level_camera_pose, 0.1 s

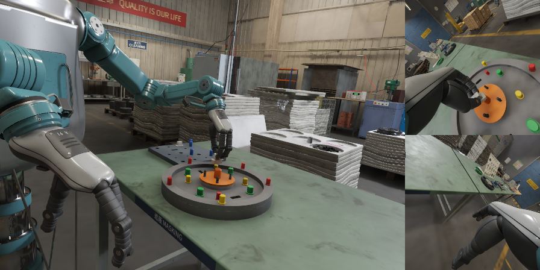R -131 205 289, 0 100 0, 94 0 -34, 96, tips 15 -12 123, 21 106 124, 4 106 125. L 67 223 768, 0 100 0, -51 -1 86, 7, tips 15 -37 124, 23 -59 125, 6 -58 125. Base. Camera 342, 2 21 98, 100 -9 0
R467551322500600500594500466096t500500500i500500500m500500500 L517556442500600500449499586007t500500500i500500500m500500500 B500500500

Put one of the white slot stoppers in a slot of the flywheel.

L523556429500600501451499587000t501485495i499507497m499508496
